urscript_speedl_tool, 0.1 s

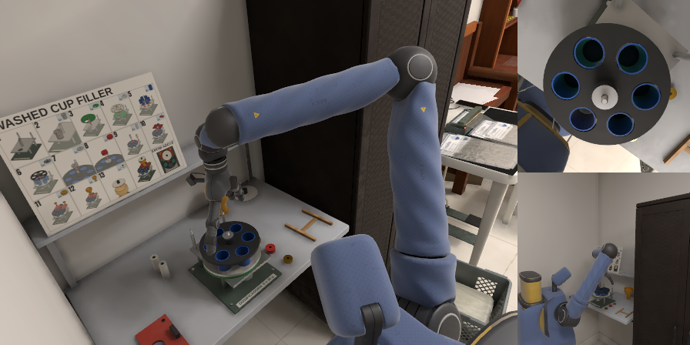R -154 631 737, -1 100 -4, 21 5 98, 152, tips 0 -118 158, 15 116 162, -15 116 162. Base. Camera 838, -5 54 84, 100 10 0

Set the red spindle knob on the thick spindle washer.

speedl(in_tool([-0.006, 0.007, -0.026, 0.01, 0.03, 0.64]), a=5)
rq_move(0)
set_thumb([0.000, 0.009, 0.000])
set_index([0.000, 0.000, 0.000])
set_middle([0.000, 0.000, 0.000])
set_base([0.000, 0.000, 0.00])
